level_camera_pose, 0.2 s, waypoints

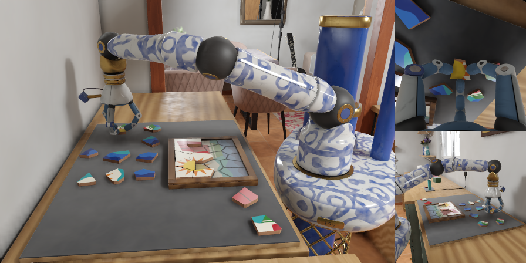R -235 365 918, 0 100 0, 17 0 99, 28, tips 0 -23 133, 19 10 133, -19 11 133. Base. Camera 407, 0 37 93, 100 0 0
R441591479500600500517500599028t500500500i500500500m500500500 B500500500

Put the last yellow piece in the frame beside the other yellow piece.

R450590472500600501540499592013t500503499i495497497m505497497
